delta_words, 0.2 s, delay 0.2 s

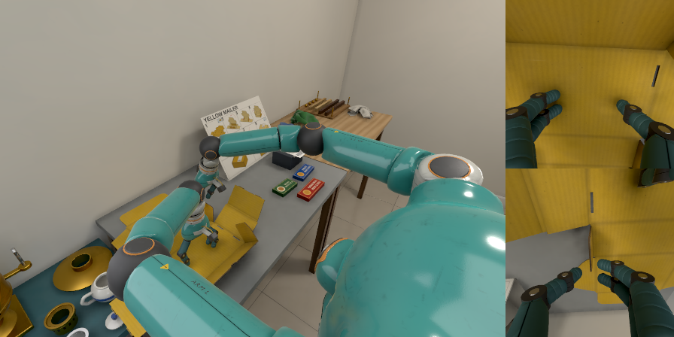R -165 590 718, -20 96 17, -63 1 -78, 22, tips 0 -20 145, 12 19 147, -12 19 147. L -158 660 538, 0 100 1, -63 0 -77, 80, tips 0 48 145, 12 -50 146, -12 -48 146. Base. Camera 679, 1 54 84, 100 -2 0

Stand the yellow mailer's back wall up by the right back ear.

R left 3 down 33 tipaway 0 close 8t500505499i500494499m500495499 L left 1 down 15 near 4 tipnear 1 close 2t500500501i500503501m500499500 B500500500
